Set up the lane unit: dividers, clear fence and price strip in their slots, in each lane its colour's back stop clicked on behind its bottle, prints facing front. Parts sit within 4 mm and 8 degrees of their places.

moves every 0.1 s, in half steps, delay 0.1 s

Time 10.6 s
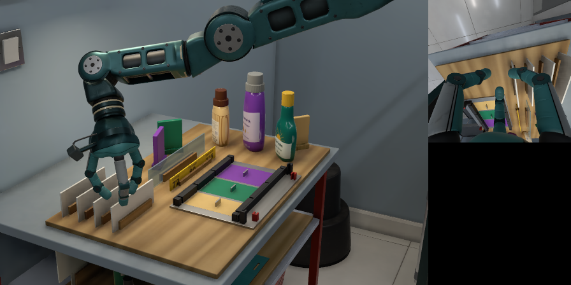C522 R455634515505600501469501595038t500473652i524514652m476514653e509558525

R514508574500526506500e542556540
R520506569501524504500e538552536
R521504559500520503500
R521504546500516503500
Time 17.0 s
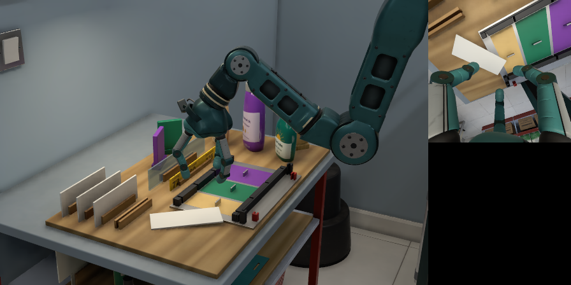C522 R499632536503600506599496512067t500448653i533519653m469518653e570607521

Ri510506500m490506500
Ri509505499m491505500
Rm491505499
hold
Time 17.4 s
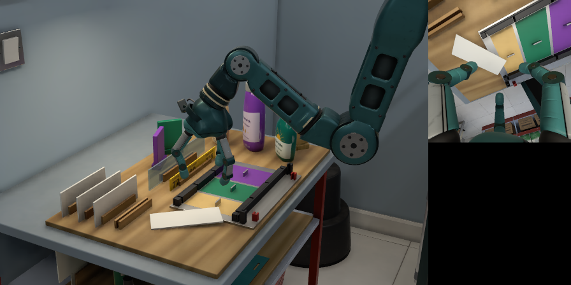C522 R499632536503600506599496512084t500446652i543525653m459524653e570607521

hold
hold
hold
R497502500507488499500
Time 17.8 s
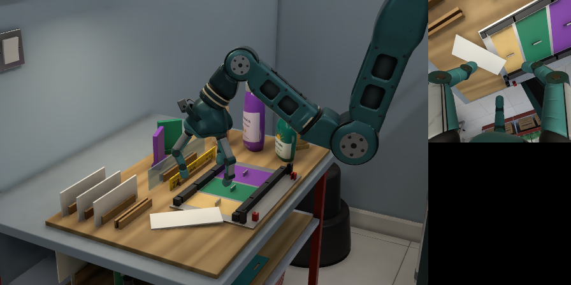C522 R499632536503600506599496512091t500446652i546527652m453527652e570607521

R493504501514474498500
R489506499521462497500
R486508499526450496500
R483508499530440494500
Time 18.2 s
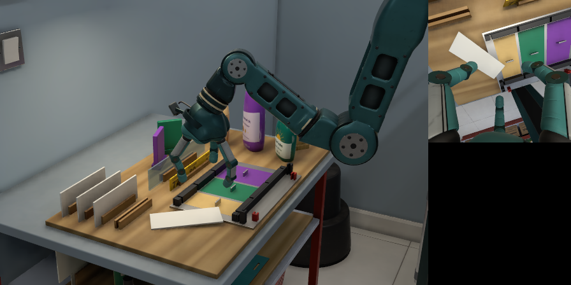C522 R498633537503598519594491533091t500446652i546527652m453527652e569607520

R483508499534436493500
R483510499536436492500
R483512499534436490500
R483510499533434489500
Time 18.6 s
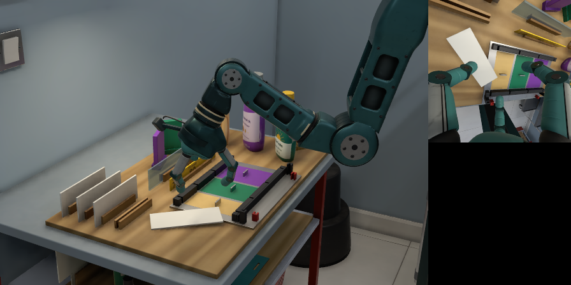C522 R494635537493590543568472568091t500446652i546527652m453527652e569607518

R485508498532434487500
R483508499532436487500
R483508499533436486500
R485508498532434484500
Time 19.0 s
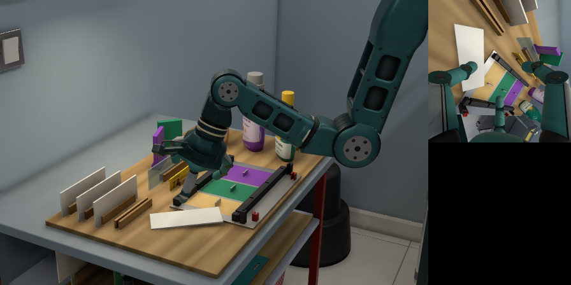C522 R489637537476579557525448582091t500446652i546527652m453527652e569607517

R486508497532434484500
R486506499532436484500
R486504497531436483500
R487504495531436480500
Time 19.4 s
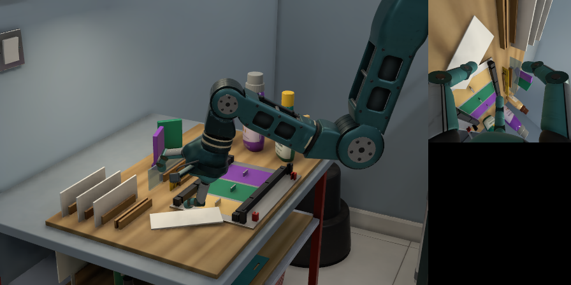C522 R486638537456569558479429567091t500446652i546527652m453527652e570607516

R487504495531436480500
R487504495528436480500
R490504495528438477500
R490502495528438477500
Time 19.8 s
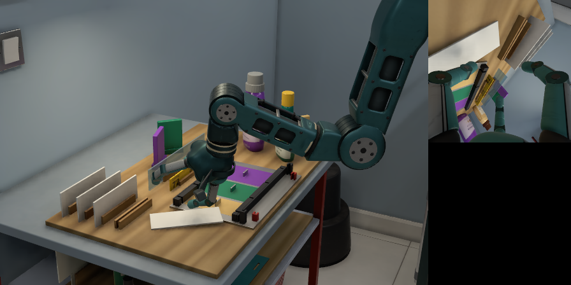C522 R483639536440565547443424531091t500446652i546527652m453527652e570607516

R492500494527438476500
R493500493527438476500
R495500491525438474500
R495498491524438473500
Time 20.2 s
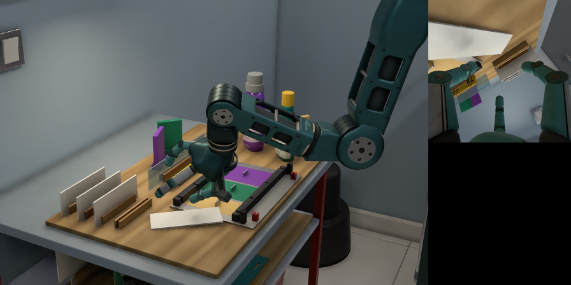C522 R481639534434569530426435484091t500446652i546527652m453527652e570607515

R496496493523440471500
R499496493524440470500
R500496492523440468500
R502496490520442466500
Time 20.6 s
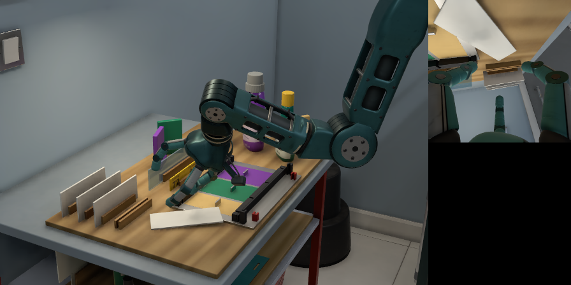C522 R481638532440579514432458440091t500446652i546527652m453527652e566606515

R505496490519442464500
R506494492519442461500
R509496492517442460500
R509498492516442458500
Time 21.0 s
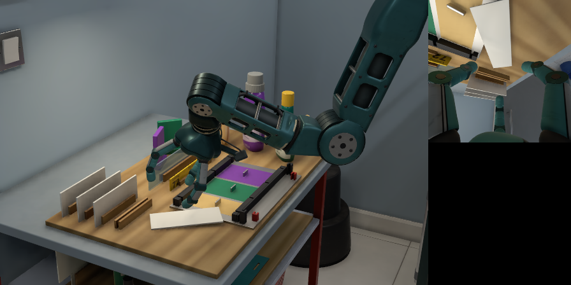C522 R482638530461592504457485411091t500446652i546527652m453527652e560604515

R509502492515442460500
R510508493513446461500
R510516493510452464500
R507528496507462472500
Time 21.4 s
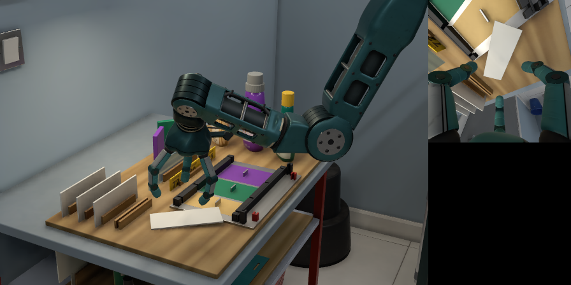C522 R485639528490599503496503400091t500446652i546527652m453527652e554602514

R507540499505472479500
R506542500503484489500
R501536501
R501520501
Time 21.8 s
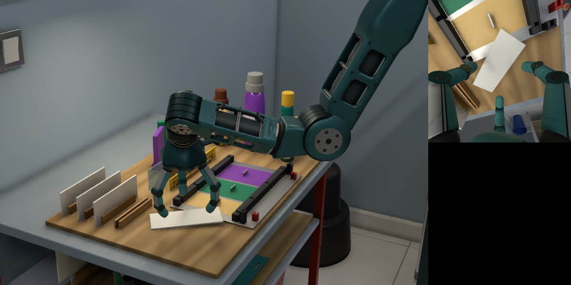C522 R487647528502600506515505401091t500446652i546527652m453527652e553601513

R500506500499502501500
hold
R500500500
hold
R501506501
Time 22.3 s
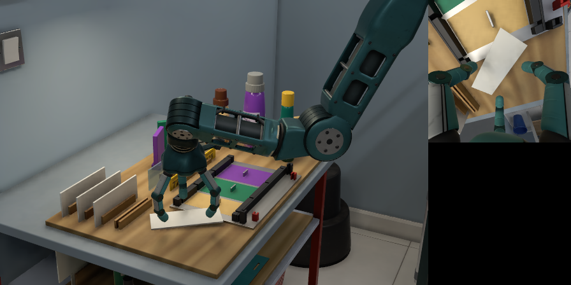C522 R487649528502600505514505401091t500446652i546527652m453527652e553601513

R501514501
R500524500
R499526501
R499524501
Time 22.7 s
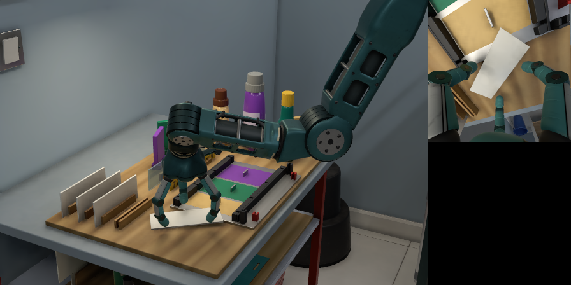C522 R487653528502600505514505401091t500446652i546527652m453527652e554602513

R500518500
R501510501
hold
hold
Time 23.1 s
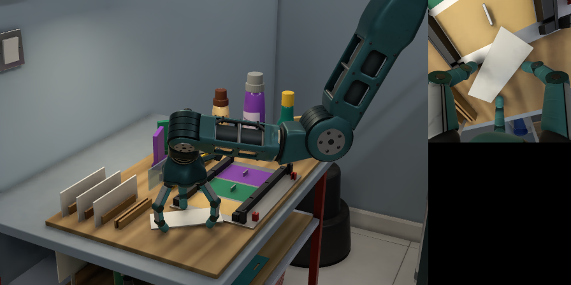C522 R487656528501600505514505401091t500446652i546527652m453527652e554602513

Rt500500501
Rt500503500i497499500m503498500
Rt500505500i496497500m505497500
Rt500505500
Rt500505500i496497500m505497501
Rt500505500i496498500m505497501
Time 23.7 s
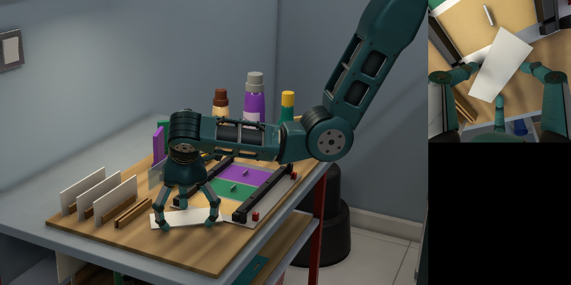C522 R487656529501600506514505401085t500448652i543525652m456526652e554602513

Rt500505500i496498500
Rt500505500i496498500m504497500
R501504499t500505500i496498500m504497500
Rt500501500i496498500m504497500
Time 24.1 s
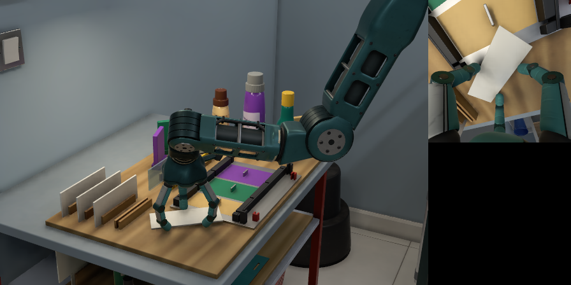C522 R487655529501600505514505401077t500452652i539523652m459523653e554602513

Ri496497500m504497500
Ri496497500m504497500
Ri496497500m505497500
Rt500501500i495497500
Rm505497500
Rt500501500i495497500m505497500
Ri495497500
Rt500501500m505497500
Ri494497500m505497500
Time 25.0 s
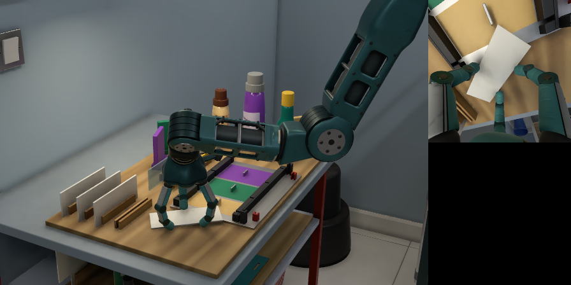C522 R487655528501600505514505401069t500450652i533519653m466520653e554602513

Rt500501500i494497499
Rt500509500i503502500m499500500
Rt500510500
Ri504503500m497501500
Ri504502500
